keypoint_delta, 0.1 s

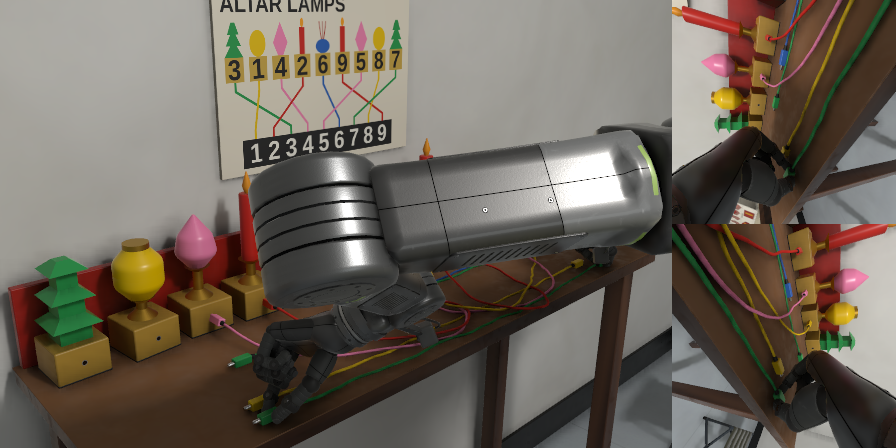R 506 456 1218, 48 77 42, -66 -1 76, 0, tips 15 36 123, 16 59 124, 6 43 65, -10 40 58, -21 40 52. L -79 454 712, -49 77 -41, 65 1 -76, 0, tips 15 -36 124, 17 -57 126, 7 -44 71, -10 -40 63, -21 -39 57. Base. Camera 469, 0 30 95, 100 1 0

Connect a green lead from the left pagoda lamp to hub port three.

R501494500499500499499500499t501511496i502489496m500501498r500501499l500500499 L502495499500501500500502500t503478492i503523490m500500497r500500497l501500498
